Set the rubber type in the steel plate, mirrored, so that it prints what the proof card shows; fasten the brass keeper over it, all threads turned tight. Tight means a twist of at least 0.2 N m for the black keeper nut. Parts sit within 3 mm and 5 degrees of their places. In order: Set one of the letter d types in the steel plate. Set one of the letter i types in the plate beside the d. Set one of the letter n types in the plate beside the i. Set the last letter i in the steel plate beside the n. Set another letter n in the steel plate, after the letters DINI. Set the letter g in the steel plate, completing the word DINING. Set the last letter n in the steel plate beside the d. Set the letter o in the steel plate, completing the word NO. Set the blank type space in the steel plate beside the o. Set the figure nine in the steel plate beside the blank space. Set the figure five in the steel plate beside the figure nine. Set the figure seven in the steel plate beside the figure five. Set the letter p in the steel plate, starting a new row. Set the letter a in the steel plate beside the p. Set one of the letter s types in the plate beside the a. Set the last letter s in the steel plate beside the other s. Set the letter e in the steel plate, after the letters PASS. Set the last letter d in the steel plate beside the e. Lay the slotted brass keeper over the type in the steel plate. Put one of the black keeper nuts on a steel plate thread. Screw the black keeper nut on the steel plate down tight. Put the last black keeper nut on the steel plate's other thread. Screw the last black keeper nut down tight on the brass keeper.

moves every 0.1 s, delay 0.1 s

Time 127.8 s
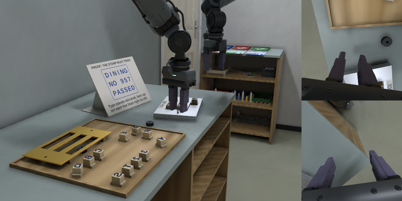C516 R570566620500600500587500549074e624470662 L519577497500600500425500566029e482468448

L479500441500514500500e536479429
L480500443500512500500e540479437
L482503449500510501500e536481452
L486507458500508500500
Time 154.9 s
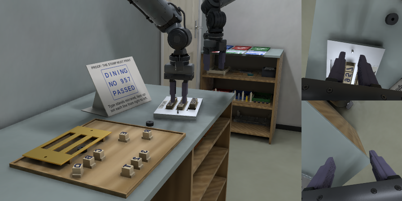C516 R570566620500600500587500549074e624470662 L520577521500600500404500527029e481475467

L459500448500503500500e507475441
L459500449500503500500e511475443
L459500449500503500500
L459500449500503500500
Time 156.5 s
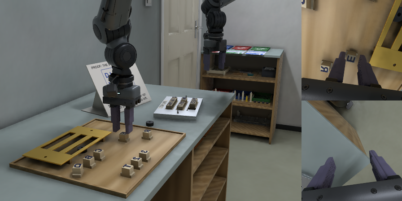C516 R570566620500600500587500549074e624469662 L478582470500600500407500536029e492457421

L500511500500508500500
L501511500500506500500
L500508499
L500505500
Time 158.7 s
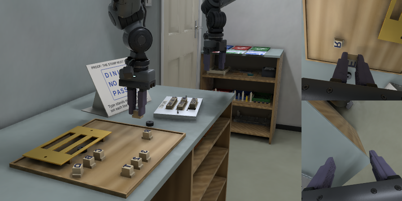C516 R570566619500600500587500549074e624470662 L491573484497600501408497540020e491455423

L540501547501496502500
L540500546501495503500e482522551
L540500546501495503500e485523559
L539500547501495503500e490525565
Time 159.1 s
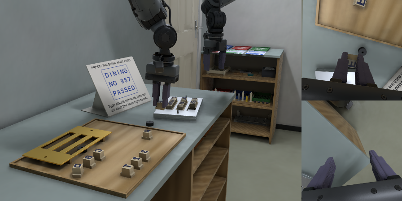C516 R570566620500600500587500549074e624470662 L508573504493600502406493533020e483464442

L540500547501495503500e497527570
L539500546501496503500e504525573
L538500545501496502500e510519575
L536502541500497502500e513506578
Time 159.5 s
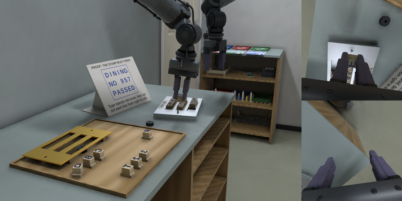C516 R570566620500600500587500549074e624470662 L526573525488599503404488527020e481475472

L526513530500498502500e515505558
L515522518e514511528
L507522506500499500500
L501516501
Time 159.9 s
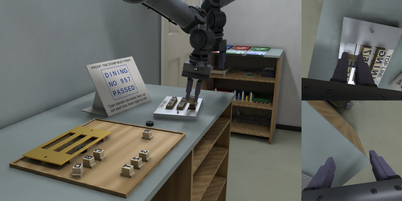C516 R570566620500600500587500549074e624470662 L535579536486599503404486524020e488480496

L499508500
hold
hold
L500500500
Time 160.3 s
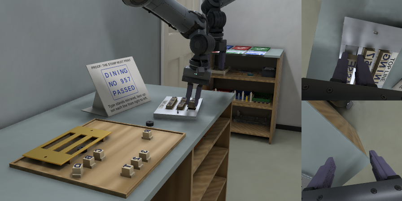C516 R570566620500600500587500549074e624470662 L535582536486599503404486524020e489482496

hold
L501502501
L501504502
L502504501
L503502500500500499500
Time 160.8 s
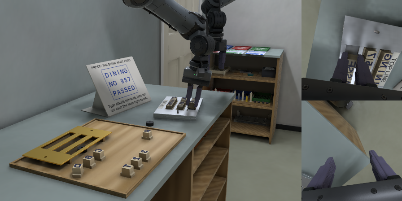C516 R570566620500600500587500549074e624470662 L536583537486599503404486524020e489483496

L502503500499500494500
L501504500498500489500
L500504500498500490500
L500503501499500494500
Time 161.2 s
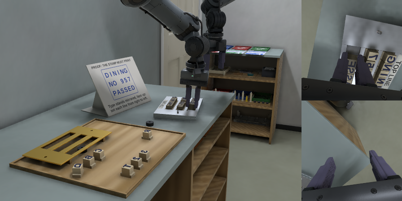C516 R570566620500600500587500549074e624470662 L536585537496600501403496524020e488482493

L500502501
L500501501
hold
hold
L500500500500500500510
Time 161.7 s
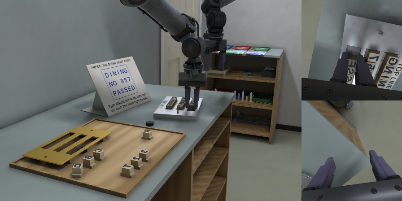C516 R570566620500600500587500549074e624470662 L536585537500600500403500524020e487482491

L500500500500500500509
hold
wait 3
L500499500
L500491500
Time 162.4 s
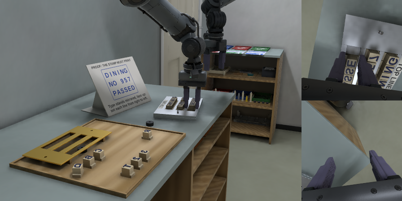C516 R570566620500600500587500549074e624470662 L536586537500600500403500524029e487482491

L498483497
L489480485500504500500e487482487
L478482470499508500500
L470489457499511500500
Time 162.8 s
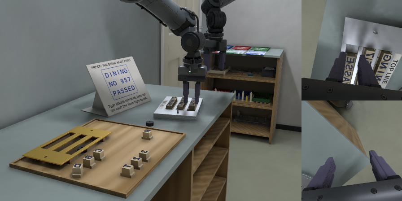C516 R570566620500600500587500549074e624470662 L534580534500600501404500526029e484478489

L467496451500513500500
L466500448500515500500
L465500449500517500500e501481431
L465500450500518500500e509484428
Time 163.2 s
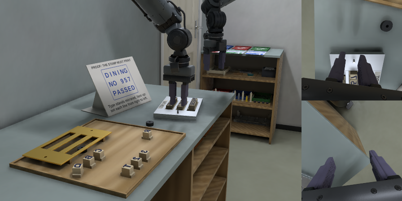C516 R570566620500600500587500549074e624470662 L520577514500600500410500544029e479468465

L465500449500519500500e517486430
L465500448500520500500e522484435
L464500448500521500500e526485443
L464501449500521500500
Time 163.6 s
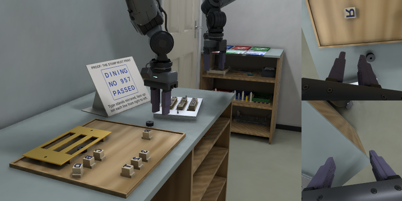C516 R570566620500600500587500549074e624470662 L504576492500600500426500568029e485461434

L465501449500521500500e527487458
L465500449500521500500e527489464
L465500448500521501500
L464500449500521501500
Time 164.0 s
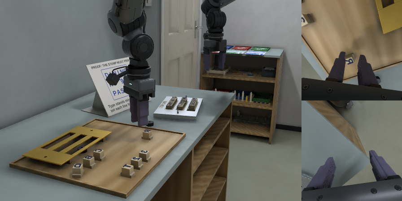C516 R570566620500600500587500549074e624470662 L488577469501600500451500587029e497455415

L464500449500520500500
L464500450500518500500
L465500450500517500500
L466500450500516500500
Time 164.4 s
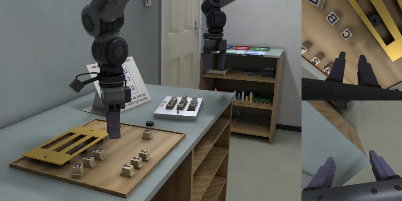C516 R570566620500600500587500549074e624470662 L473577446500600500478500598029e504452407

L468500453500514501500
L473504460499510501500e494500505
L479508470499507500500e492504508
L487511484500505500500e494508507
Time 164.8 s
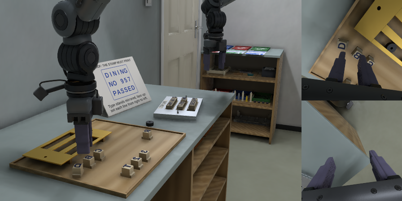C516 R570566619500600500587500549074e624470662 L459577426500600500498500600029e504451407

L496513493
L499509498
hold
L500500500
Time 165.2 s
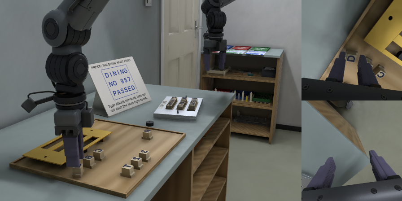C516 R570566620500600500587500549074e624470662 L455582422501600500503500600029e502454410

hold
L501501500
L500506500
L500511500
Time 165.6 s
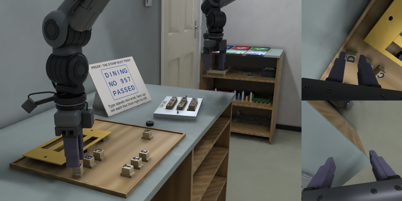C516 R570566620500600500587500549074e624470662 L455582422500600500503500600029e502454410

L500511500
L500508500
L500505499
hold
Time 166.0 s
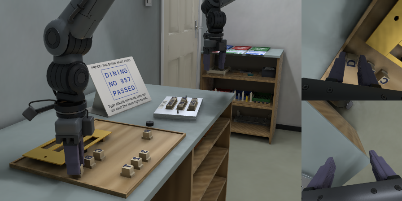C516 R570566620500600500587500549074e624470662 L456587421501600500503500600029e500457412

hold
L500499500500500501484
hold
L500500500
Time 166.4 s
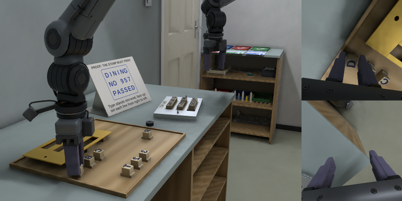C516 R570566620500600500587500549074e624470662 L455587421500600500503500600029e500457412

hold
hold
hold
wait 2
L500490500500500500490
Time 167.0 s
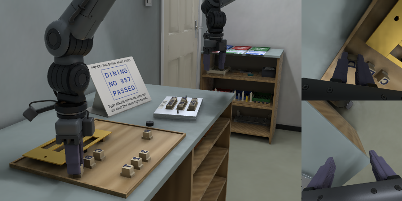C516 R570566620500600500587500549074e624470662 L455587421500600500503500600020e500457412

L501480502
L505469508500498500500
L513466517500495499500
L524477533501491499500
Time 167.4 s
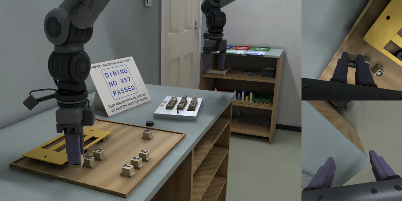C516 R570566620500600500587500549074e624470662 L456579423499600500502500600020e504453408

L533493546502488500500
L538500553502485500500
L538501553502483500500
L536500552502481500500
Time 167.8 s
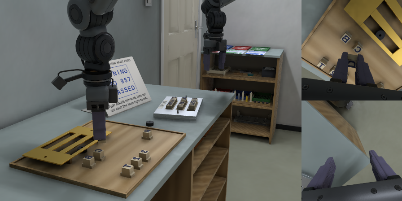C516 R570566620500600500587500549074e624470662 L470573441499600502484498599020e508450404

L537500552502480500500e488505510
L538500552502479500500e485507513
L537500552502479501500e482511518
L537501552502478501500e479515522
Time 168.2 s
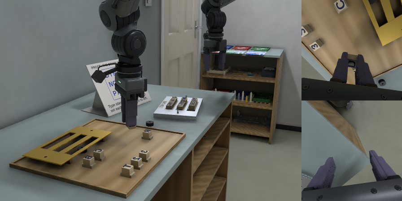C516 R570566620500600500587500549074e624470662 L486573464498600504456495590020e504453408

L537500552503477501500e477518529
L536500552502478501500
L536500551502479501500
L537500552502479501500
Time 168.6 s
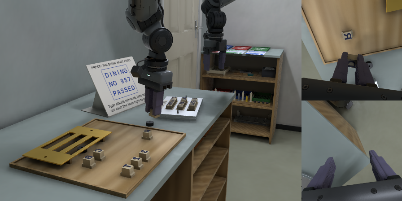C516 R570566619500600500587500549074e624470662 L502573486494600506429492570020e494461421

L537500552501479501500
L536500551500480502500e482535577
L536500551500482502500e490533584
L536500551501484501500e497522591
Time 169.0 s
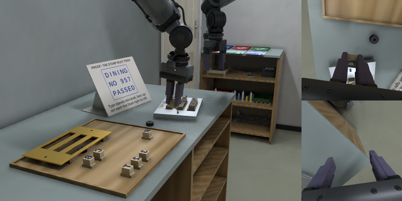C516 R570566620500600500587500549074e624470662 L518573509490599505412489545020e485476448

L535502548501486501500e500507595
L525512535500490501500e506502573
L515521521500493500500e511507539
L508522509500496500500e509511512
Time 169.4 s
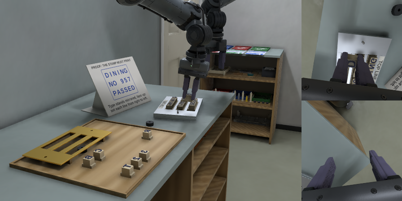C516 R570566620500600500587500549074e624470662 L532575529487599504405486527020e485481485

L502517502
L500509500
hold
hold
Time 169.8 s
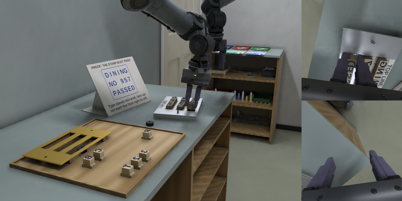C516 R570566620500600500587500549074e624470662 L534582531486599503404486524020e488485488

L500500502
L501501503
L501502503
L501503501
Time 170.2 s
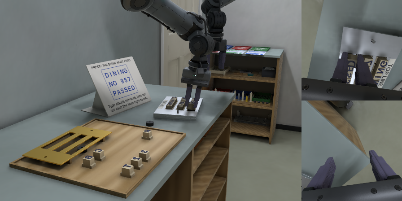C516 R570566620500600500587500549074e624470662 L534583532486599503404486524020e488485488

L501503500
L503502499500500499500
L502502499499500494500
L501504499497500489500
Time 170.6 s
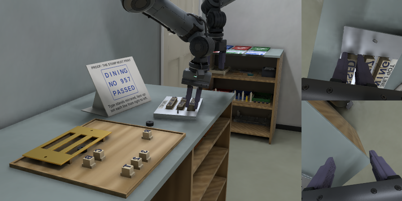C516 R570566620500600500587500549074e624470662 L535584532487599503404486524020e489486488

L500504499498500490500
L500503500499501494500
L500502500
L500502500
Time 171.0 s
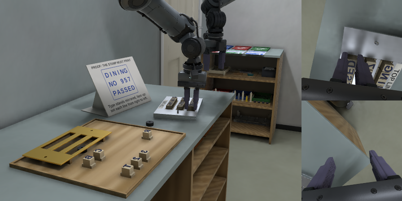C516 R570566620500600500587500549074e624470662 L534585532500600500403499525020e487484483

L500501500
hold
hold
R494501493500499501500 L500500500500500500510
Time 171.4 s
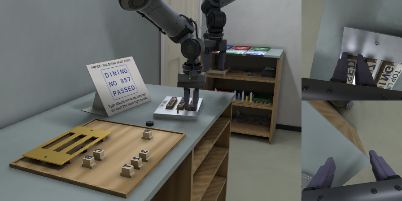C516 R570566620500600500587500549074e624470662 L534586532500600500403500525020e487485483

R487502485499497501500 L500499500500500500509
R476504474498494503500 L500491500
R467505465497491505500 L498482500500501500540
R461506457496488506500 L491477496501511502540
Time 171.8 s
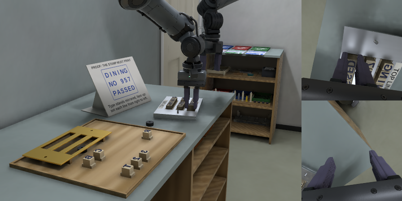C516 R562567611497600498584504554074e619475661 L535583532500600500403500525025e487484483

R459506454495486507500 L482477493502522504540e486475495
R458506452493484507500 L475485491502529506540
R458506452493484507500 L472495491503533507540
R458506452492484507500 L473499491505535506533
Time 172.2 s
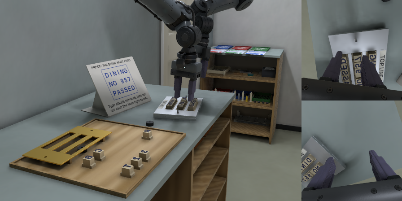C516 R544570591488599488569517570074e604488654 L526575529494600504418492556049e482475481

R458506451492484507500 L475499490506536505500e491478465
R459505454492485506500 L476499492507536504500e494477464
R462505457493487505500 L477499493507536504500e496478462
R468504463495490503500 L478499493508536503500e501483457
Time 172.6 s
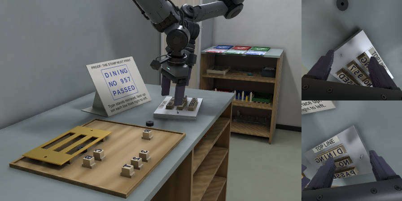C516 R526573570484595473549531581074e590496644 L515575525492598518459481589074e478466467

R476503470496493502500 L478499493508536501500e508493448
R483502479497496502500 L478499492508535500500e514501448
R489502488498498501500 L479499491508533500500e515502455
R495501495 L479500491507529500500e512501469
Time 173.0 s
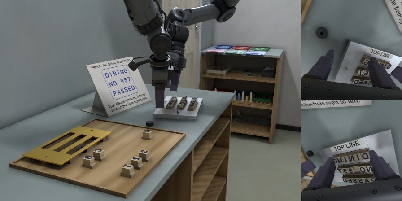C516 R516574559484593467540537584074e579500635 L505574522504595530509470595074e480462447

R498500499 L481500492505523499500e506498484
L485499494503516499500e501494494
L489499495502510500500
L494500497501505500500
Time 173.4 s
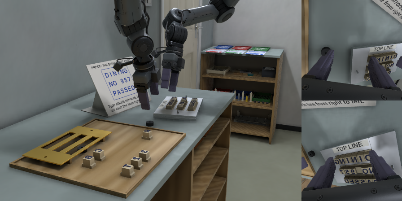C516 R515574558484593466539538584074e578500634 L498574519515593534537463585074e483461438

hold
hold
hold
B500501500
B501505500
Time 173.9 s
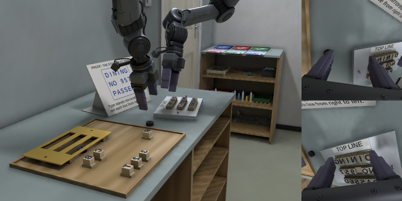C516 R515574558484593466539538584074e578500634 L497574518516593534539462584074e483460438

B503513500
B505523500
B507533500
B510541500
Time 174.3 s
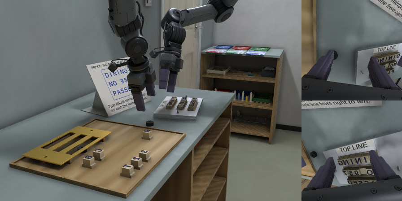C516 R512574554484593466540537584074e575500630 L494574514516593534539462584074e480460433

B511548500
B512554500
B514559500
B515563501
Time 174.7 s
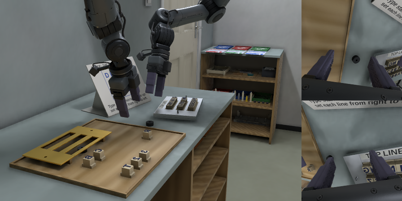C516 R499574537484593466540538584074e562500613 L481574498516593534539463584074e467460417

B515565501
B515566500
B515566500
B515564500
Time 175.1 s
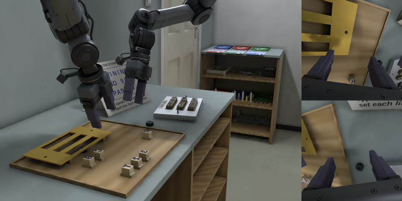C516 R481574514484593466539538584074e544500590 L463574474515593534539463584074e449460394

B514560500
B513555500
B511549500
B510543500
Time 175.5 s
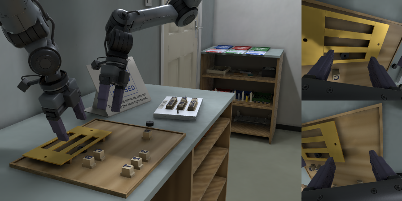C516 R464574492484593466539538584074e527500569 L445574452515593534539463584074e432460372

B508535500
B506526500
B504517500
B502508500
